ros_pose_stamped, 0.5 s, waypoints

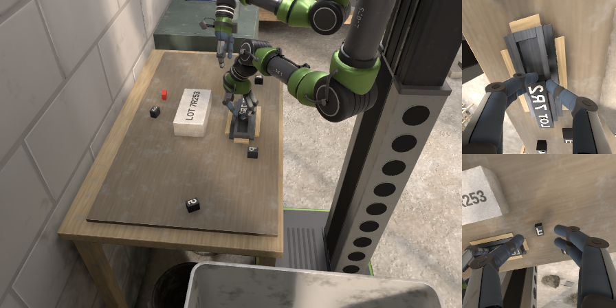R 389 -294 145, 0 0 -100, -18 -98 0, 48, tips 0 -33 145, 12 32 147, -12 32 147. L 320 -96 57, -12 1 -99, 94 -33 -12, 18, tips 0 18 145, 12 -10 144, -12 -24 147. Base. Camera 291 886 804, 5 -72 -69, -100 -6 0
right_pose: {position: {x: 0.3888, y: -0.2942, z: 0.1448}, orientation: {x: 0.996, y: -0.089, z: -0.001, w: 0.001}}
right_gripper: {position: 0.0481}
right_thumb: {thumb_x: 0.0000, thumb_y: -0.0331, thumb_z: 0.1453}
right_index: {index_x: 0.0115, index_y: 0.0321, index_z: 0.1466}
right_middle: {middle_x: -0.0115, middle_y: 0.0321, middle_z: 0.1466}
left_pose: {position: {x: 0.3203, y: -0.0962, z: 0.0573}, orientation: {x: -0.815, y: -0.576, z: 0.047, w: 0.040}}
left_gripper: {position: 0.0182}
left_thumb: {thumb_x: 0.0000, thumb_y: 0.0183, thumb_z: 0.1448}
left_index: {index_x: 0.0115, index_y: -0.0098, index_z: 0.1439}
left_middle: {middle_x: -0.0115, middle_y: -0.0242, middle_z: 0.1468}
base: {forward: 0.0000, left: 0.0000, turn_left: 0.000}

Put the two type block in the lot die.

right_pose: {position: {x: 0.3893, y: -0.2942, z: 0.1448}, orientation: {x: 0.996, y: -0.089, z: -0.001, w: 0.001}}
right_gripper: {position: 0.0483}
right_thumb: {thumb_x: 0.0000, thumb_y: -0.0334, thumb_z: 0.1454}
right_index: {index_x: 0.0115, index_y: 0.0325, index_z: 0.1466}
right_middle: {middle_x: -0.0115, middle_y: 0.0325, middle_z: 0.1466}
left_pose: {position: {x: 0.3183, y: -0.0989, z: 0.0505}, orientation: {x: -0.816, y: -0.578, z: 0.015, w: 0.014}}
left_gripper: {position: 0.0030}
left_thumb: {thumb_x: 0.0000, thumb_y: 0.0107, thumb_z: 0.1423}
left_index: {index_x: 0.0115, index_y: -0.0092, index_z: 0.1438}
left_middle: {middle_x: -0.0115, middle_y: -0.0072, middle_z: 0.1418}
base: {forward: 0.0000, left: -0.0001, turn_left: 0.000}
